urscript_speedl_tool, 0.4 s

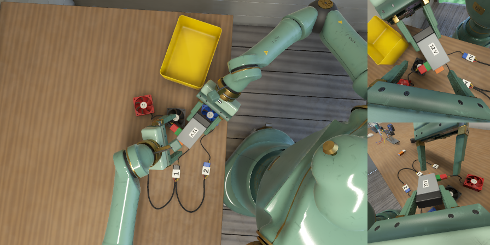R 37 933 73, -53 58 -62, -78 -5 63, 52. L -35 930 37, 45 82 35, 16 31 -94, 101. Camera 1041, -1 100 8, 100 1 0

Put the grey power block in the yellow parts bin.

speedl(in_tool([-0.007, 0.002, 0.002, 0.04, 0.05, -0.05]), a=5) # right
rq_move(157) # right
speedl(in_tool([0.006, 0.023, 0.006, 0.23, 0.01, -0.70]), a=5) # left
rq_move(21) # left
